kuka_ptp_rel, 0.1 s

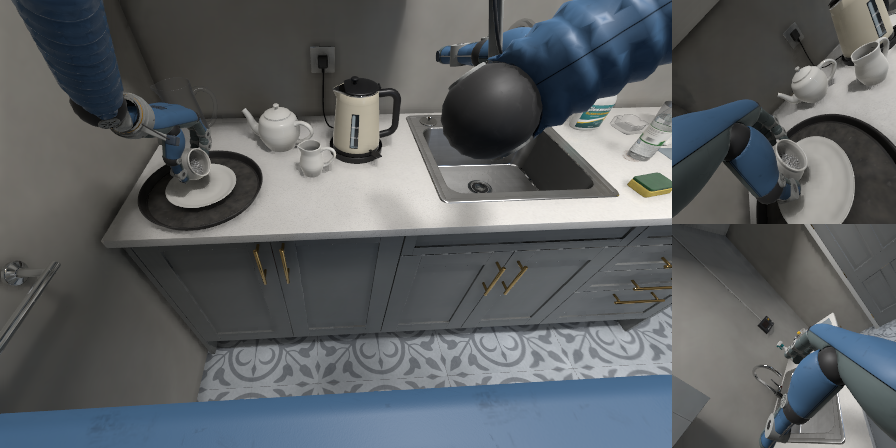R joints 141 28 45 141 55 108 42, 627 -309 423, 97 -3 -24, -3 -100 0, 154, tips 26 -17 196, 37 167 199, 7 168 200, -22 168 194. L joints 123 -12 -26 95 -53 32 52, 829 363 95, 18 12 -98, -96 23 -15, 78, tips 29 -21 198, 42 -124 199, 11 -125 199, -18 -69 90. Torso joints 348. Camera 102 -5 601, 68 -4 -73, -5 -100 0

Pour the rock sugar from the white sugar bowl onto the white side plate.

L: PTP_REL {A1 -0.17, A2 -0.54, A3 0.22, A4 0.87, A5 3.30, A6 1.22, A7 -6.84}
L: GRIP(62.8)
